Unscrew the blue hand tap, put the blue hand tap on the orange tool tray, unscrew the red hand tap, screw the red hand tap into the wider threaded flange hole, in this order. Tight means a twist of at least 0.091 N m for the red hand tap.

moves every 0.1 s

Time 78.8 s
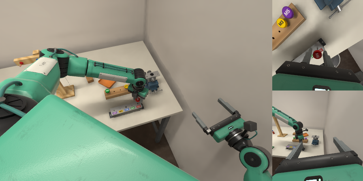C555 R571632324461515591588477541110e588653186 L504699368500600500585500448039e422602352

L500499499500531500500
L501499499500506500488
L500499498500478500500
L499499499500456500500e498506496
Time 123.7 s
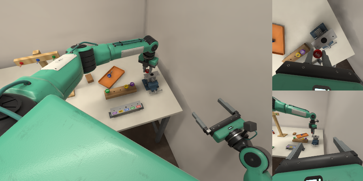C555 R571632324461515591588477541110e587653185 L519681411499600499587500451029e447601357

L499497500501453500500
L500497500500445500500
L500499499500445500500
L500499499500445500500
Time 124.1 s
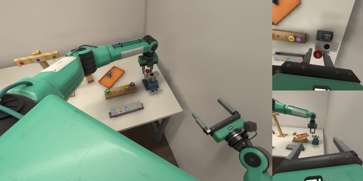C555 R571632324461515591588477541110e588653185 L519680412500600500594500534039e447604356

L500499498500445500500e503504498
L500500498500444500500
L500499499500445500500
L500499499500445500500
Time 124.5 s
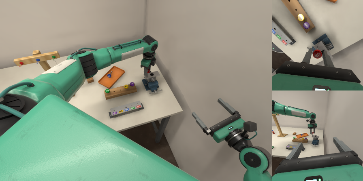C555 R571632324461515591588477541110e588653185 L519680412500600500537500593039e447607354

L499499499500446501500
L499499498499445500500
L500499498500445500500
L500499499500446500500e505505497
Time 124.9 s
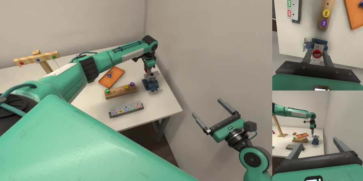C555 R571632324461515591588477541110e588653185 L519680411500600500457500590039e448610352

L500499499500445500500
L500498499500444501500
L500499498500445500500
L500499498500446500500
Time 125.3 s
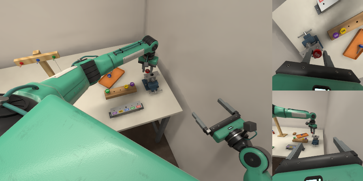C555 R571632324461515591588477541110e587653185 L519680412500600500404500528039e449613350

L499499498500446500500e506506497
L500499499500445500500
L499499499500445500500
L500500499500445500500
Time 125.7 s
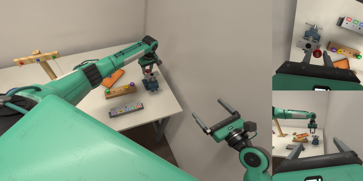C555 R571632324461515591588477541110e587653185 L519680411500600500410500456039e451617348

L500499499500446500500
L500499498500445500500e508507495
L500499498500445501500
L500499498500445500500
